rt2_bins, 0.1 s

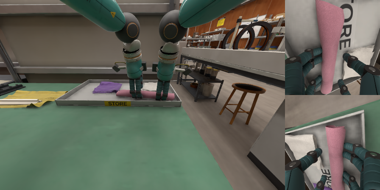R 594 -82 33, 34 -1 -94, -92 21 -34, 49, tips 0 -33 145, 12 34 146, -12 31 146. L 613 11 34, 32 -13 -94, 93 -16 34, 47, tips 0 33 145, 12 -32 146, -12 -32 146. Base. Head 0 26. Camera 200 0 211, 90 0 -44, 0 -100 0

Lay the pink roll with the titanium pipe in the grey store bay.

0 128 128 129 128 128 128 150 128 128 128 128 128 128 128 128 128 129 128 128 128 128 128 157 128 128 128 128 128 128 128 128 128 128 128 128 128 128
